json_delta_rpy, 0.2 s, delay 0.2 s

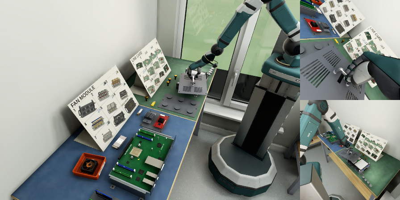R 345 -434 126, -4 -3 -100, 58 -81 0, 5, tips 15 37 124, 21 57 126, 4 57 125. Base. Camera 1377 136 832, -57 -54 -62, -69 73 0

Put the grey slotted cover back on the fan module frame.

{"arm": {"position": {"x": -36.0, "y": -19.8, "z": 0.0}, "rotation": {"roll": -0.3, "pitch": 0.2, "yaw": -4.2}, "grip": 0.00}}
